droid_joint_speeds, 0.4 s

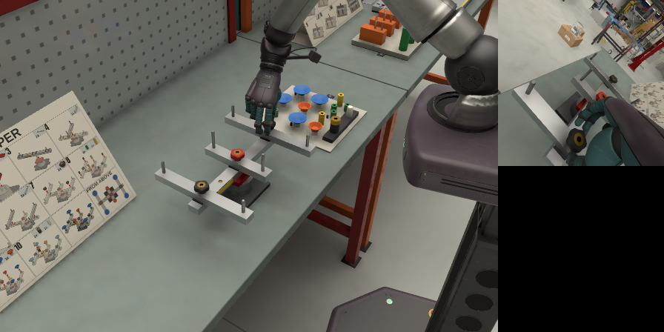R joints 11 56 -16 91 -126 -65 30, 498 -70 125, 2 0 -100, 0 100 0, 40, tips 15 19 124, 24 74 125, 6 75 125, -10 41 66, -21 39 59. Torso joints 864. Base. Camera 165 952 909, 27 -71 -65, -94 -35 0

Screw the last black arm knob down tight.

[-0.24, 0.17, -0.10, -0.36, -0.55, -0.41, -0.63, 0.57, 0.000, 0.000, 0.000, 0.000, 0.000, 0.000, 0.000, 0.000, 0.000, 0.000, 0.000, 0.000, 0.000, 0.000, 0.000, 0.001, 0.000, 0.000, 0.000]
